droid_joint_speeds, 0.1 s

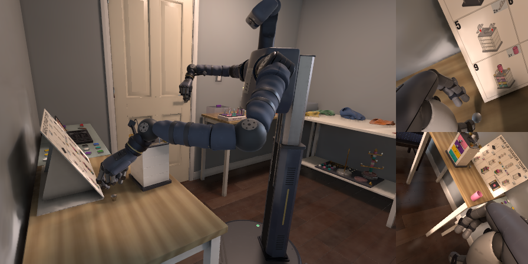R joints 75 90 -74 98 124 -75 -67, 420 -430 268, 0 0 -100, 34 94 1, 29, tips 15 25 124, 24 69 125, 6 69 125, -10 40 66, -22 40 59. L joints 32 49 -37 84 30 -58 68, 626 392 74, 15 -21 -97, -80 -59 0, 28, tips 15 -25 125, 24 -69 126, 7 -69 125, -10 -40 66, -21 -39 60. Torso joints 756. Base. Camera 353 1054 437, -1 -97 -26, -100 0 3

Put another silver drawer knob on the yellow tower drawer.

[0.00, 0.00, 0.00, 0.00, 0.00, 0.00, 0.01, 0.70, 0.000, 0.000, 0.000, 0.000, 0.000, 0.000, 0.000, 0.000, 0.000, 0.000, 0.000, 0.000, 0.000, 0.000, 0.000, -0.04, -0.11, -0.03, -0.17, -0.10, 0.14, 0.00, 0.70, 0.000, 0.000, 0.000, 0.000, 0.000, 0.000, 0.000, 0.000, 0.000, 0.000, 0.000, 0.000, 0.000, 0.000, 0.000, -0.001, 0.000, 0.000, 0.00]
